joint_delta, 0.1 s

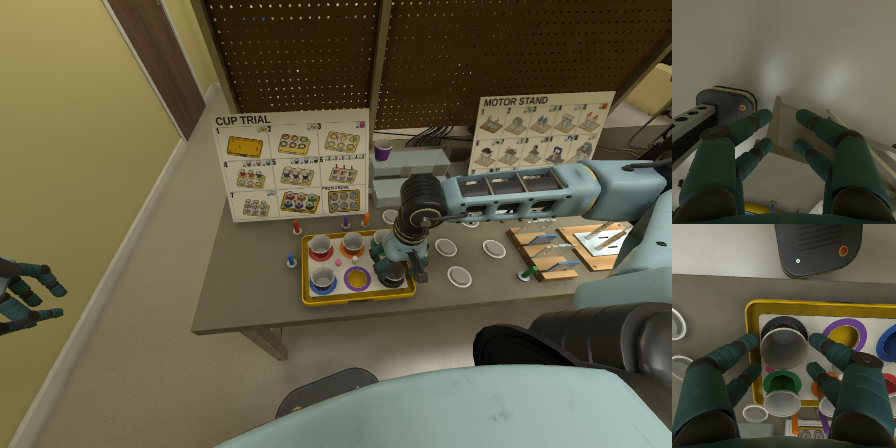R joints 103 73 -119 139 -100 76 166, 324 -234 75, 0 0 -100, 17 99 0, 51, tips 19 -34 130, 19 34 131, -19 34 131, -19 -34 131. L joints 85 86 -81 109 -89 94 32, 409 420 161, 0 0 -100, 98 17 0, 24, tips 19 20 131, 19 -20 131, -19 -20 131, -19 20 131. Torso joints 673. Base. Head -18 52. Camera 124 -23 566, 58 -19 -79, -31 -95 0

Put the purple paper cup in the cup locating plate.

R544527545478562546408501t500500500i500500500m500500500r500499500 Lm500500500r500500500
